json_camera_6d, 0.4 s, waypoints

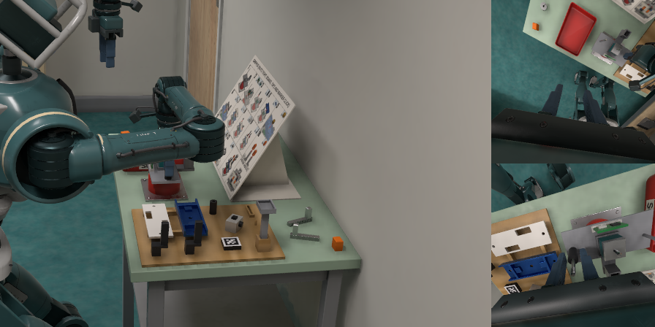R -192 12 1977, -7 91 41, -20 -42 89, 26. L -353 -264 2019, -7 91 41, 45 40 -80, 39. Base. Camera 930, 7 -91 -41
{"right": {"position": [-0.192, 0.012, 1.977], "rotation": [-0.978, 0.021, -0.205, -0.195, -0.417, 0.888], "gripper": 0.026}, "left": {"position": [-0.353, -0.264, 2.019], "rotation": [0.889, -0.126, 0.439, 0.451, 0.397, -0.799], "gripper": 0.039}, "base": [0.000, 0.000, 0.000]}

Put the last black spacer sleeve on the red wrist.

{"right": {"position": [-0.191, 0.004, 1.973], "rotation": [-0.978, 0.022, -0.205, -0.196, -0.417, 0.888], "gripper": 0.026}, "left": {"position": [-0.353, -0.264, 2.019], "rotation": [0.889, -0.126, 0.439, 0.451, 0.397, -0.799], "gripper": 0.034}, "base": [0.000, 0.000, 0.000]}
